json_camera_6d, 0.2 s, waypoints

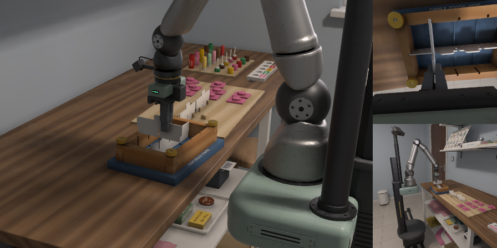R -51 6 1462, -3 93 36, 46 -31 83, 2. Base. Camera 639, 4 -93 -36
{"arm": {"position": [-0.051, 0.006, 1.462], "rotation": [-0.887, -0.193, 0.419, 0.461, -0.307, 0.833], "gripper": 0.002}, "base": [0.000, 0.000, 0.000]}

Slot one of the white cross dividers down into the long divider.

{"arm": {"position": [-0.050, 0.008, 1.463], "rotation": [-0.886, -0.195, 0.421, 0.463, -0.306, 0.832], "gripper": 0.000}, "base": [0.000, 0.000, 0.000]}
